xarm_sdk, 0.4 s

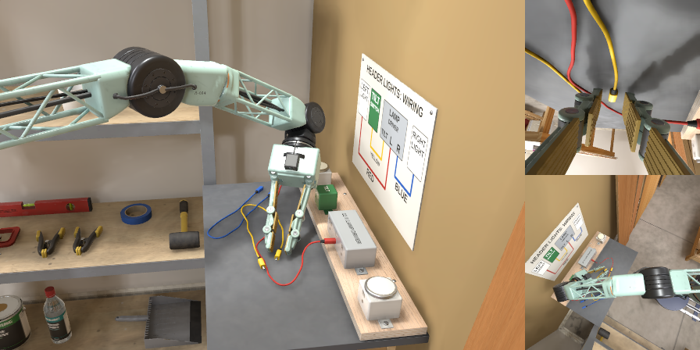R 850 328 29, -30 -73 -61, 93 -37 0, 32. Camera 694 -598 689, 11 88 -46, 99 -12 0
arm.set_servo_cartesian([850.0, 327.5, 29.5, -180.0, 52.3, 68.1])
arm.set_gripper_position(154)

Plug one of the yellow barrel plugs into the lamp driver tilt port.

arm.set_servo_cartesian([850.1, 328.5, 29.8, -180.0, 52.3, 68.1])
arm.set_gripper_position(115)
